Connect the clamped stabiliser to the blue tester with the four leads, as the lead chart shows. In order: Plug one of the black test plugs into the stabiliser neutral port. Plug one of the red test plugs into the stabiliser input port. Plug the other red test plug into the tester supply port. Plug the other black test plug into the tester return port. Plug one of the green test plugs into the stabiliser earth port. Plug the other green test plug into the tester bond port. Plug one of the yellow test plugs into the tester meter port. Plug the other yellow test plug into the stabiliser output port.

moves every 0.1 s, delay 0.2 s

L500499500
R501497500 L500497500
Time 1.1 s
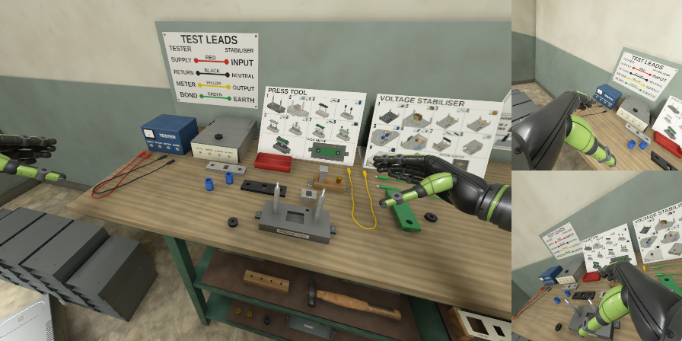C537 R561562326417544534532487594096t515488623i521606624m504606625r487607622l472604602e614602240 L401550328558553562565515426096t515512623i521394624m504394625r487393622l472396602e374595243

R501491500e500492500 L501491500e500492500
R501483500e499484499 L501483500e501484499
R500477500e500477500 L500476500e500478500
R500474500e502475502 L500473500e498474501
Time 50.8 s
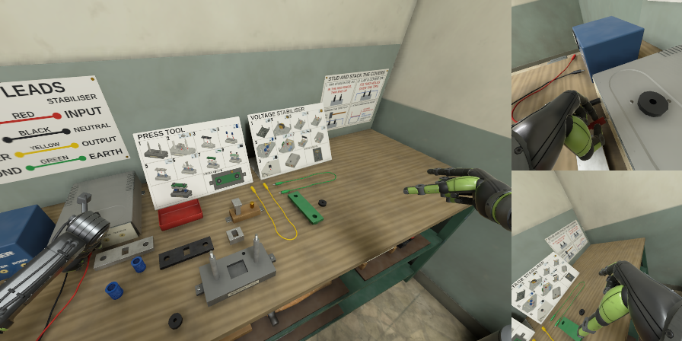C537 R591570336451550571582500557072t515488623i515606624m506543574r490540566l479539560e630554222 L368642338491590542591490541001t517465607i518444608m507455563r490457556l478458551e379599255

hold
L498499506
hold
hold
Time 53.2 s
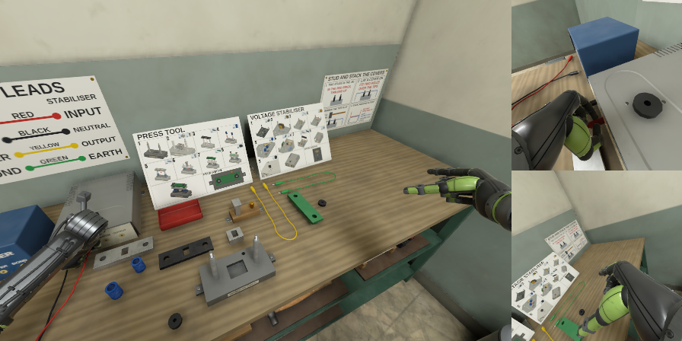C537 R591570336451550571582500557072t515488623i515606624m506543574r490540566l479539560e630554222 L367642340492590542591490539001t516464606i518443609m507455563r490457556l478458551e378599255

L498499506
L498499506501500500500
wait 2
L499499503
L500500500
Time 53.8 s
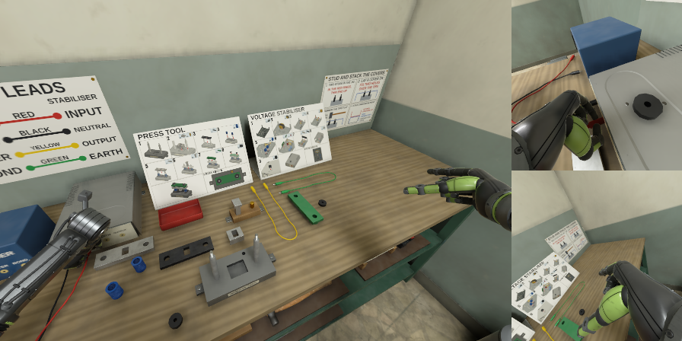C537 R591570336451550571582500557072t515488623i515606624m506543574r490540566l479539560e630554222 L367642340491590542590490541001t517464606i518443609m507455563r490457556l478458551e379600257

L501500498
L502500497
L501500497
Lt506479488i506522482
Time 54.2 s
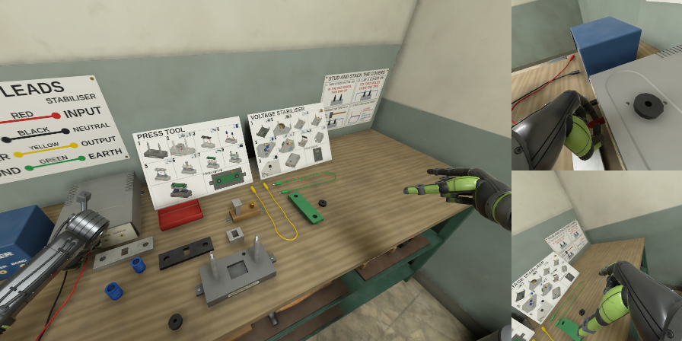C537 R591570336451550571582500557072t515488623i515606624m506543574r490540566l479539560e631554221 L368642339491590542591489541001t518465606i518443609m507455563r490457556l478458551e379600254

Lt505477486i506523480
L501499498
Lt504482490i505518486
Lt501494497i501507496
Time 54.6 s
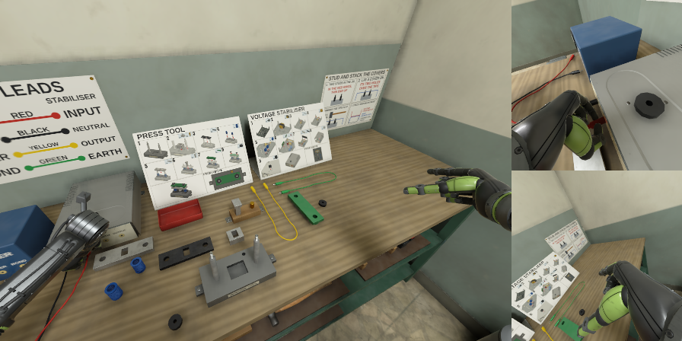C537 R591570336451550571582500557072t515488623i515606624m506543574r490540566l479539560e631554221 L368642338492590542591489541001t519465606i518444609m507455563r490457556l478458551e379600254

Lt500501500i500499500
Lt500504501i500497500
L501500498t500505501i499495500
Lt499509500i499489499m500501505r500502504l501502503
Lt499505500i499488499m500502507r500501504l500501503
Lt499502499i499489499m500502507r500502507l501502505
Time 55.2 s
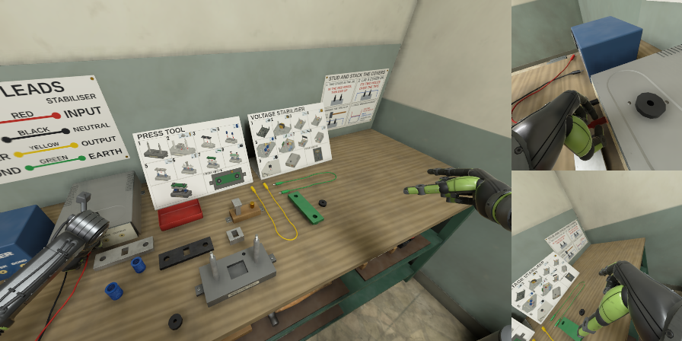C537 R591570336451550571582500557072t515488623i515606624m506543574r490540566l479539560e631554221 L368642338491590542591489541006t519469607i518441608m507455563r490457556l478458551e379600254

Lm499500506l500501503
Li499493501m499500504r500501505
Lt500499500m500499503r500500502l500500502
L496499497i499494502r500500502
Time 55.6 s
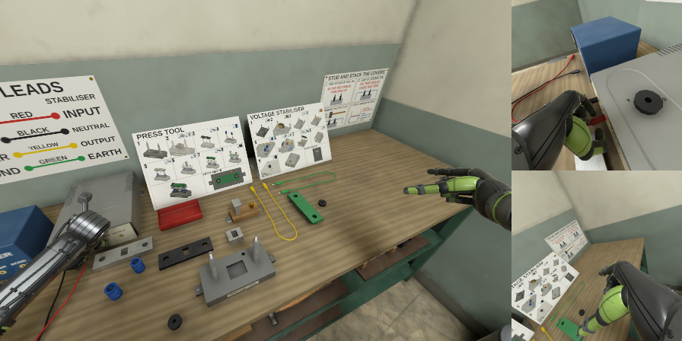C537 R591570336451550571582500557072t515488623i515606624m506543574r490540566l479539560e630554221 L369642338491590542591490541013t518473606i518433606m506457571r490460563l478460556e379600254

L497497496m500500501
L499492493i498495503l501500501
L500486490l501500501e493491494
L501476487502499500500i499498502e489486491
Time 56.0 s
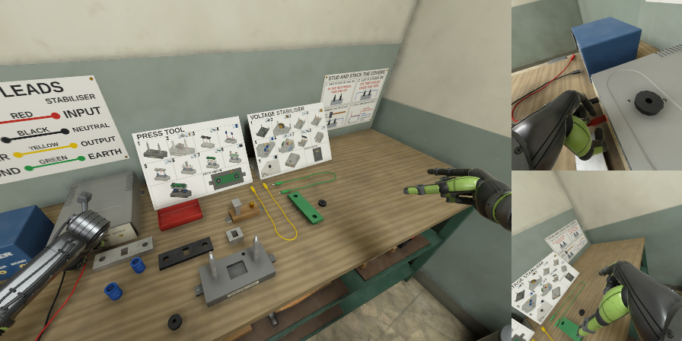C537 R591570336451550571582500557072t515488623i515606624m506543574r490540566l479539560e630554221 L369641338491590542591490541014t518473606i518432607m506456574r490460566l478460558e379600254

L502466484504499501500i500503500l500500501
L500458482506498503500i501505499
L496452482508496505500
L491449485510495507500
